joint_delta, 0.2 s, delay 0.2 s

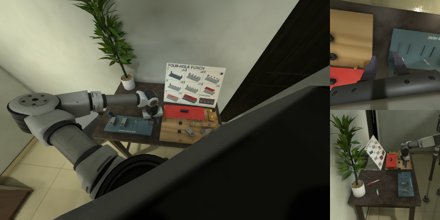R joints -36 102 112 126 93 66 -74, 592 -145 86, 0 0 -100, 25 97 0, 39. Torso joints 669. Camera 235 -35 702, 53 -28 -80, -47 -88 0

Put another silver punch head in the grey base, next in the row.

R639473484514514528245503
